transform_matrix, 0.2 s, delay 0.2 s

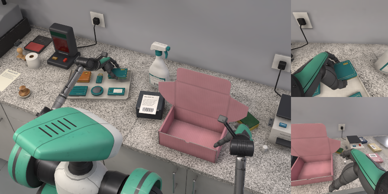R 422 -381 228, 25 51 -82, 91 -42 1, 96, tips 15 -12 123, 21 106 124, 4 106 125, -13 107 122, -28 104 102. L 746 270 54, 19 -54 -82, -94 -34 0, 40, tips 15 -9 124, 15 -85 125, 6 -44 64, -10 -41 58, -21 -41 52. Base. Camera -429 -491 1295, 62 32 -72, 42 -91 -5
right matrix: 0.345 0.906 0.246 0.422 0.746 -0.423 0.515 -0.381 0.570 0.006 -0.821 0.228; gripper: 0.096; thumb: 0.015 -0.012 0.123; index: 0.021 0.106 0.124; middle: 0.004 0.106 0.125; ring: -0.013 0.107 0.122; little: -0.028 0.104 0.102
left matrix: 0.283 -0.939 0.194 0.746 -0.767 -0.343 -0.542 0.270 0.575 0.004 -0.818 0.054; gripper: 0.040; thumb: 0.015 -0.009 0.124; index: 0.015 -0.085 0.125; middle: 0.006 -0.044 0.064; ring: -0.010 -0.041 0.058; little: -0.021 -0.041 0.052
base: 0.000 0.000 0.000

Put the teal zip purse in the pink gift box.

right matrix: 0.345 0.906 0.246 0.421 0.745 -0.423 0.515 -0.381 0.571 0.006 -0.821 0.228
left matrix: 0.238 -0.958 0.162 0.712 -0.782 -0.287 -0.553 0.222 0.576 0.005 -0.817 0.128; gripper: 0.026; thumb: 0.016 -0.022 0.124; index: 0.016 -0.071 0.124; middle: 0.006 -0.045 0.063; ring: -0.010 -0.043 0.056
